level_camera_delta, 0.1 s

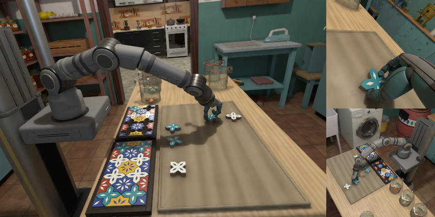R 176 417 732, -7 98 19, 92 -1 39, 22, tips 13 15 105, 13 63 106, 5 37 62. Base. Camera 1223, -4 44 90, 100 8 0

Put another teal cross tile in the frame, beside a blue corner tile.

R500500500500500500493t500505500i500494500m500500499 B500500500
